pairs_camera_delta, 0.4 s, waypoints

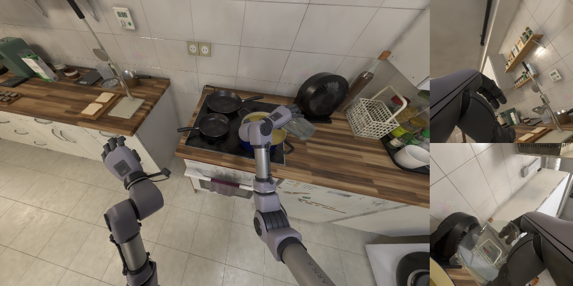R 325 -109 649, 74 12 66, 48 -78 -40, 82, tips 15 -3 125, 25 96 126, 5 93 126, -14 88 122, -37 89 109. L -310 13 509, -44 -34 83, 45 72 54, 41, tips 15 -19 124, 23 -75 125, 5 -75 125, -13 -76 122, -34 -75 110. Base. Head -5 54. Camera 1578, 0 -59 -81

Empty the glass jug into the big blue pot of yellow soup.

R: position x=-5 y=-4 z=+2 rotation rx=-4.9 ry=+6.2 rz=-5.7 grip=-14 thumb thumb_x=+1 thumb_y=+37 thumb_z=+0 index index_x=-1 index_y=-17 index_z=+2 middle middle_x=+0 middle_y=-14 middle_z=-2 ring ring_x=+0 ring_y=-2 ring_z=+0 little little_x=+0 little_y=+0 little_z=+0 | L: position x=+0 y=+0 z=+0 grip=+1 thumb thumb_x=+0 thumb_y=+0 thumb_z=+0 index index_x=+1 index_y=+0 index_z=+0 ring ring_x=+0 ring_y=+0 ring_z=+0 little little_x=+0 little_y=+0 little_z=+0 | base forward=+0 left=+0 turn_left=+0.0 | head pan=+0.1 tilt=+0.0
